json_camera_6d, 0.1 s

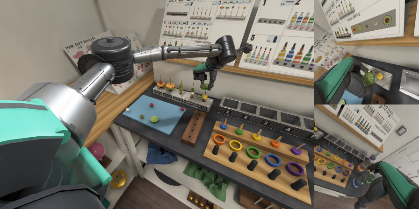R 403 93 199, 9 75 65, 65 -54 53, 96, tips 15 -12 123, 21 106 124, 4 106 125, -13 107 122, -28 104 102. L 223 -92 624, 16 73 67, 29 61 -74, 24, tips 15 -19 124, 15 -72 125, 6 -44 69, -10 -40 61, -21 -40 55. Base. Head 41 35. Camera 517, -9 -75 -66
{"right": {"position": [0.403, 0.093, 0.199], "rotation": [-0.756, -0.379, 0.534, 0.649, -0.541, 0.535], "gripper": 0.096, "thumb": [0.015, -0.012, 0.123], "index": [0.021, 0.106, 0.124], "middle": [0.004, 0.106, 0.125], "ring": [-0.013, 0.107, 0.122], "little": [-0.028, 0.104, 0.102]}, "left": {"position": [0.223, -0.092, 0.624], "rotation": [0.943, -0.311, 0.120, 0.295, 0.609, -0.736], "gripper": 0.024, "thumb": [0.015, -0.019, 0.124], "index": [0.015, -0.072, 0.125], "middle": [0.006, -0.044, 0.069], "ring": [-0.010, -0.040, 0.061], "little": [-0.021, -0.040, 0.055]}, "base": [0.000, 0.000, 0.000], "head": [0.713, 0.617]}

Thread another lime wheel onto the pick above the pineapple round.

{"right": {"position": [0.403, 0.093, 0.199], "rotation": [-0.756, -0.379, 0.534, 0.649, -0.541, 0.535], "gripper": 0.096, "thumb": [0.015, -0.012, 0.123], "index": [0.021, 0.106, 0.124], "middle": [0.004, 0.106, 0.125], "ring": [-0.013, 0.107, 0.122], "little": [-0.028, 0.104, 0.102]}, "left": {"position": [0.227, -0.096, 0.630], "rotation": [0.943, -0.312, 0.118, 0.295, 0.610, -0.735], "gripper": 0.009, "thumb": [0.015, -0.024, 0.124], "index": [0.015, -0.068, 0.125], "middle": [0.006, -0.044, 0.069], "ring": [-0.010, -0.041, 0.061], "little": [-0.021, -0.040, 0.055]}, "base": [0.000, 0.000, 0.000], "head": [0.712, 0.617]}
